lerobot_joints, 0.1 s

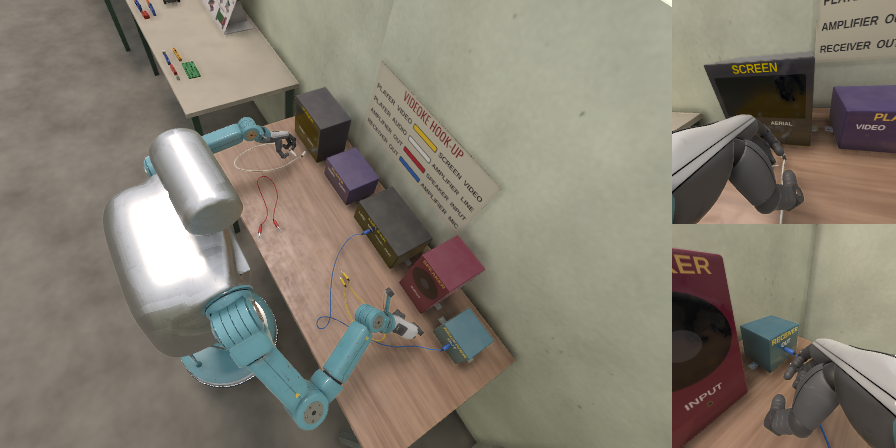R joints 18 48 -16 109 7 -72 111, 555 -418 100, 58 20 -79, 33 -94 0, 15, tips 17 25 106, 17 68 108, 6 44 74. L joints 11 46 2 98 50 -51 45, 539 401 83, 29 -50 -82, -87 -49 0, 15, tips 17 -26 106, 17 -68 108, 6 -44 74. Torso joints 291. Base. Camera 78 -458 1196, 35 37 -86, 85 -51 13
{"right_j1.pos": 18.4, "right_j2.pos": 48.0, "right_j3.pos": -15.9, "right_j4.pos": 108.7, "right_j5.pos": 7.2, "right_j6.pos": -71.9, "right_j7.pos": 111.3, "right_grip.pos": 16, "right_thumb_x.pos": 17.2, "right_thumb_y.pos": 25.4, "right_thumb_z.pos": 106.2, "right_index_x.pos": 17.5, "right_index_y.pos": 67.7, "right_index_z.pos": 107.9, "right_middle_x.pos": 6.3, "right_middle_y.pos": 43.8, "right_middle_z.pos": 73.9, "left_j1.pos": 10.7, "left_j2.pos": 46.3, "left_j3.pos": 2.3, "left_j4.pos": 98.4, "left_j5.pos": 50.2, "left_j6.pos": -50.9, "left_j7.pos": 45.4, "left_grip.pos": 15, "left_thumb_x.pos": 17.2, "left_thumb_y.pos": -26.0, "left_thumb_z.pos": 106.2, "left_index_x.pos": 17.1, "left_index_y.pos": -67.9, "left_index_z.pos": 107.9, "left_middle_x.pos": 6.4, "left_middle_y.pos": -43.7, "left_middle_z.pos": 74.4, "t1.pos": 290.9, "forward.pos": 0.0, "left.pos": 0.0, "turn_left.pos": 0.0}

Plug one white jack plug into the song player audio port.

{"right_j1.pos": 14.3, "right_j2.pos": 50.2, "right_j3.pos": -16.8, "right_j4.pos": 117.4, "right_j5.pos": 9.5, "right_j6.pos": -69.6, "right_j7.pos": 109.4, "right_grip.pos": 16, "right_thumb_x.pos": 17.1, "right_thumb_y.pos": 26.1, "right_thumb_z.pos": 107.0, "right_index_x.pos": 17.5, "right_index_y.pos": 67.9, "right_index_z.pos": 108.0, "right_middle_x.pos": 6.3, "right_middle_y.pos": 43.9, "right_middle_z.pos": 73.9, "left_j1.pos": 16.6, "left_j2.pos": 49.4, "left_j3.pos": -0.8, "left_j4.pos": 86.0, "left_j5.pos": 63.4, "left_j6.pos": -48.3, "left_j7.pos": 29.3, "left_grip.pos": 16, "left_thumb_x.pos": 16.8, "left_thumb_y.pos": -25.2, "left_thumb_z.pos": 106.6, "left_index_x.pos": 17.2, "left_index_y.pos": -67.8, "left_index_z.pos": 107.7, "left_middle_x.pos": 6.4, "left_middle_y.pos": -43.8, "left_middle_z.pos": 74.7, "t1.pos": 290.4, "forward.pos": 0.0, "left.pos": 0.0, "turn_left.pos": 0.0}
